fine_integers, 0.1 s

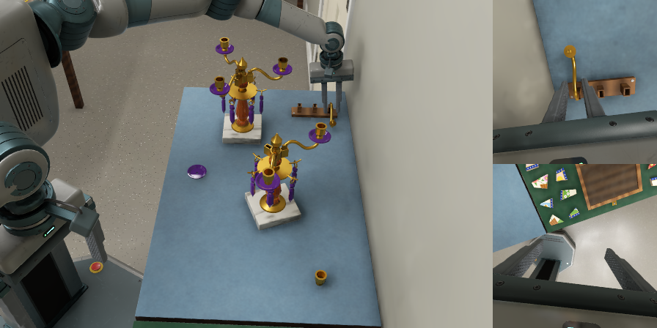R 478 -211 1180, 0 0 -100, 0 -100 0, 128. L 497 826 798, 11 6 -99, -88 -46 -13, 28. Base. Camera 893 -414 1821, -35 61 -71, 87 50 0
47773,-21056,117969,31405,-15,-31,12800,49685,82568,79812,-25904,15769,-991,2754,0,0,0

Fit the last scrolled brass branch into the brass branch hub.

47778,-21041,117964,31410,-14,-43,12800,49724,82547,79825,-25903,15770,-989,0,-1,4,5
